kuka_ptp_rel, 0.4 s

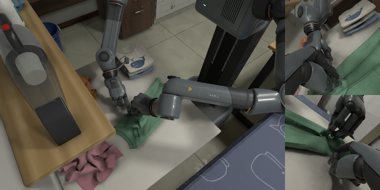R joints 75 42 -110 69 -3 27 80, 610 -14 741, 4 19 -98, 25 95 19, 0, tips 35 78 94, 30 110 120, 6 40 65, -13 37 59. L joints 43 51 -49 98 91 -54 -38, 572 87 790, 1 -10 -99, -21 97 -11, 0, tips 17 -40 124, 24 -52 125, 6 -53 125, -13 -52 121. Torso joints 580. Base. Camera 816 426 1496, -33 -47 -82, -81 58 0

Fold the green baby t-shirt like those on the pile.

R: PTP_REL {A1 -0.18, A2 -0.13, A3 0.05, A4 -0.22, A5 0.05, A6 0.04, A7 -0.15}
L: PTP_REL {A1 0.33, A2 -1.18, A3 -1.88, A4 -2.13, A5 -0.05, A6 0.85, A7 -1.43}
L: SET_thumb({thumb_x 1.3, thumb_y -9.8, thumb_z -3.7})
L: SET_index({index_x -1.3, index_y 7.9, index_z -2.6})
L: SET_middle({middle_x 0.0, middle_y 2.5, middle_z -1.8})
L: SET_ring({ring_x 0.4, ring_y 3.8, ring_z 0.0})
SET_torso({t1 1.3})
